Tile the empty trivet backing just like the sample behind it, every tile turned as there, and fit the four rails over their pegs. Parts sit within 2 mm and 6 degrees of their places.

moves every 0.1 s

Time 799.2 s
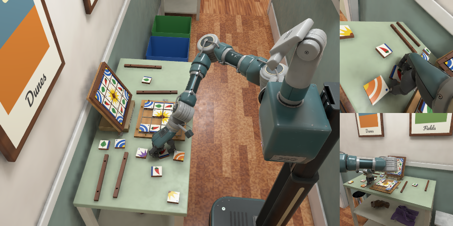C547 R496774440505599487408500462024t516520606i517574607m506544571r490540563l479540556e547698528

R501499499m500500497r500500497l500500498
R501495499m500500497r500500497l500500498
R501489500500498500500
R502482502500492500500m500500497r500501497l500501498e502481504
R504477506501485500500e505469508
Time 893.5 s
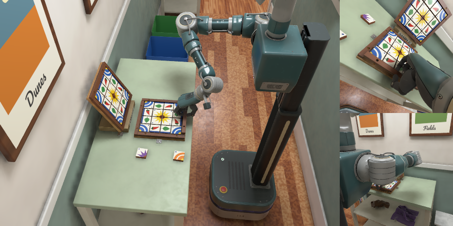C547 R520766490498600501400498507004t518533606i519560608m507545563r490543556l478542551e522691562

R501506498
R501505500499500500500
R501504500498500500500t500502499i501494496
R501503500498500501500
hold
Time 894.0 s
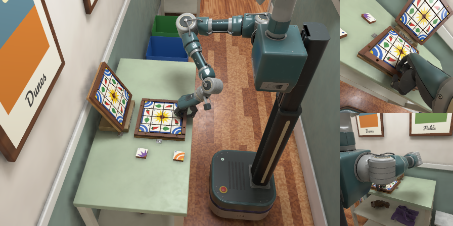C547 R520768490497600500400497506005t518533606i519559608m507545563r490543556l478542551e523693563

hold
R501500498500500500500
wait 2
Rt500502499i501496498
Rt500501500i500498500
Rt500499500i500501500
Rt500498500i500501500
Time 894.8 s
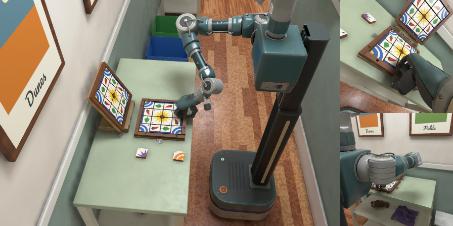C547 R520768490497600499400497506005t518532607i518560608m507545563r490543556l478542551e523694563

R501498499t500498500i500502499
R501497499t500497500i500502499
Rt500496500i499505500m500500502r500499502l500499501
R501499500t500498500m500499506r500497503
Rt499499500m500498507r500498506l501498505
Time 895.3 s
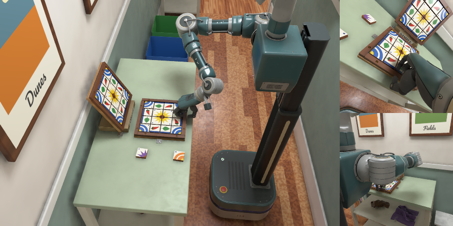C547 R520768490497600499400497506012t518528607i518565608m507544565r490541557l478541551e523693563

Rm500499507r500499504l501499504
R500498499t499498500i499503500m500500506r500500503
R501486499t499492501i499508500r500501504l501499503
R501472499t498487503i498513501e499482504
R501459499t497486507i498514507l500499503e499473505
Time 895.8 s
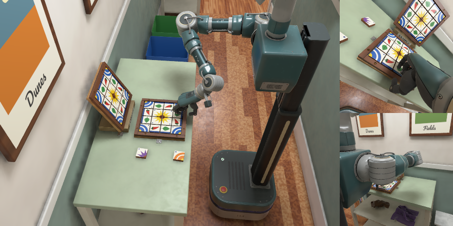C547 R520764490497600499400497506019t517523607i517571608m507543574r490541563l479539557e522690564

R501452499i499510507r500500502
R501454500t499495504i500506506
R500461500t499497503r500499501l500501501e502475505
R501466499t500498502i500501501
R501469499t501499501
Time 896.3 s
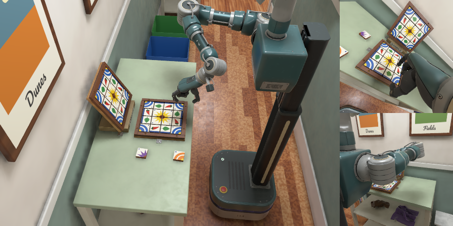C547 R520740490497600499400497506040t514510615i515584616m507544574r490540566l478539559e523676566

R501475499
R501483499
R501490499
R501495499
hold
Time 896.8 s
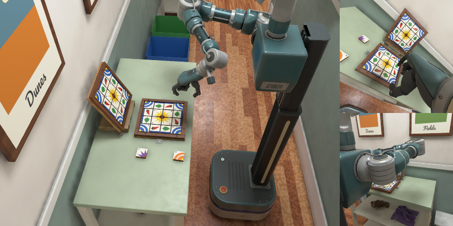C547 R520732490497600499400497506040t515509615i515584616m507544574r490540566l478539559e524672567

hold
hold
hold
hold
hold
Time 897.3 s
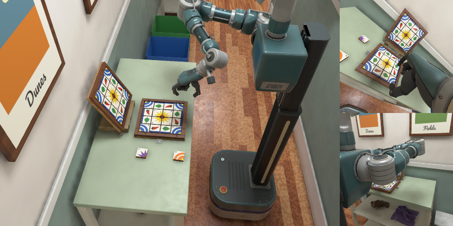C547 R520732490497600499400497506040t515509615i515584616m507544574r490540566l478539559e524672567

hold
hold
hold
hold
hold
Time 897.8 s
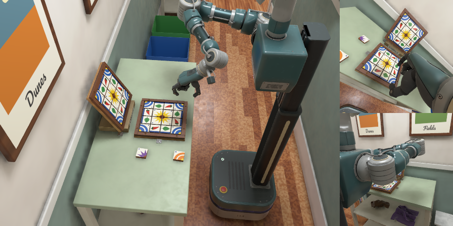C547 R520732490497600499400497506040t515509615i515584616m507544574r490540566l478539559e524672567

done
